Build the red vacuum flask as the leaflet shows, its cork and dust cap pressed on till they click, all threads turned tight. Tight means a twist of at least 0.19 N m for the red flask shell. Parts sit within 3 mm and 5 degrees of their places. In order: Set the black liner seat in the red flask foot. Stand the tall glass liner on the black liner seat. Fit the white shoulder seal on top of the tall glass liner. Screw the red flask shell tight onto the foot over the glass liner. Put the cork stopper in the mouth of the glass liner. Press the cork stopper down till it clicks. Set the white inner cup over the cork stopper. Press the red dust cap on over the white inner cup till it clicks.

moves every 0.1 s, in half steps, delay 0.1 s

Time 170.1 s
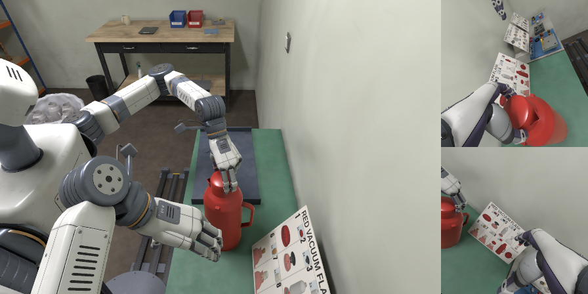C540 R479621313500600500600500505096t515488623i521606624m504606625r487607622l472604602e449600232 L497653382502600500457501590074t514497624i524408625m506408625r490457556l478458551e443613473

L472422516t501514498i499488499m500483499l500501503
L450422527t500508499i500493499m500491499r500502507l501502505
L431434542t500501500m500501500r500500504l500501503
L418450547500500503500i500499500m500504501r500500504l501502503
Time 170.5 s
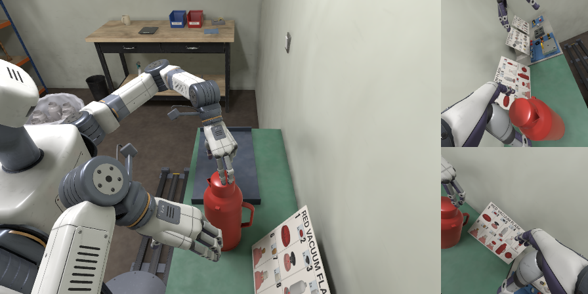C540 R479621313500600500600500506096t515488623i521606624m504606625r487607622l472604602e449600233 L492640385502600500457501590096t515511623i523397625m506391625r490459561l478460554e439609475

L413460551l501501503e427496544
L416462548r500500502e426494538
L429470541r500500502
L447478532l500500501
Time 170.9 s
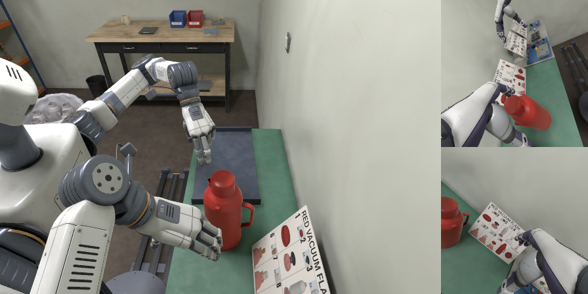C540 R479621313500600500600500506096t515488623i521606624m504606625r487607622l472604602e449599232 L476631395501600500457501590096t515511623i523396625m506395625r490459565l479461558e425607483

L471488517
hold
L500500500500500503500
hold
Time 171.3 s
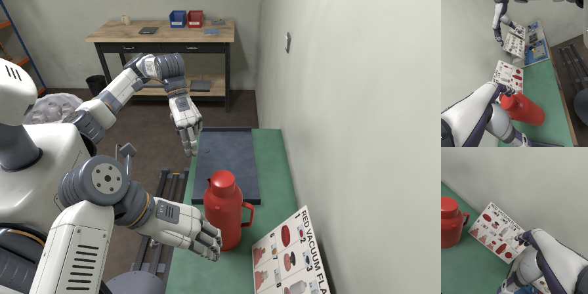C540 R479621313500600500600500505096t515488623i521606624m504606625r487607622l472604602e449600232 L469628399501600500457501590096t515511623i523396625m506395626r490459566l479461559e418608486

hold
hold
hold
hold
